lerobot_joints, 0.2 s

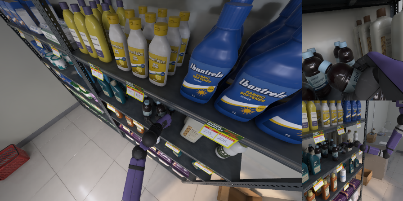R joints -24 11 101 29 -39 47, 611 179 1272, 63 52 -57, 72 -66 20, 60, tips 14 10 123, 21 84 123, 4 85 123, -12 85 119, -27 87 105. Torso joints 586. Base. Head 33 51. Camera 263 42 1864, 52 35 -78, 55 -83 0
{"j1.pos": -24.5, "j2.pos": 11.1, "j3.pos": 100.7, "j4.pos": 28.6, "j5.pos": -39.3, "j6.pos": 47.1, "grip.pos": 64, "thumb_x.pos": 14.3, "thumb_y.pos": 9.5, "thumb_z.pos": 122.6, "index_x.pos": 21.0, "index_y.pos": 84.0, "index_z.pos": 123.1, "middle_x.pos": 4.1, "middle_y.pos": 84.6, "middle_z.pos": 123.3, "ring_x.pos": -12.4, "ring_y.pos": 84.8, "ring_z.pos": 119.3, "little_x.pos": -27.4, "little_y.pos": 87.5, "little_z.pos": 104.8, "t1.pos": 586.4, "forward.pos": 0.0, "left.pos": 0.0, "turn_left.pos": 0.0, "pan.pos": 33.4, "tilt.pos": 51.2}

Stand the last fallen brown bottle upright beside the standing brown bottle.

{"j1.pos": -21.8, "j2.pos": 7.8, "j3.pos": 101.2, "j4.pos": 19.6, "j5.pos": -32.0, "j6.pos": 59.8, "grip.pos": 48, "thumb_x.pos": 15.9, "thumb_y.pos": 42.4, "thumb_z.pos": 114.6, "index_x.pos": 20.2, "index_y.pos": 64.8, "index_z.pos": 121.9, "middle_x.pos": 4.2, "middle_y.pos": 73.2, "middle_z.pos": 121.6, "ring_x.pos": -12.6, "ring_y.pos": 80.1, "ring_z.pos": 118.9, "little_x.pos": -27.4, "little_y.pos": 86.5, "little_z.pos": 104.8, "t1.pos": 586.6, "forward.pos": 0.0, "left.pos": 0.0, "turn_left.pos": 0.0, "pan.pos": 33.4, "tilt.pos": 51.2}
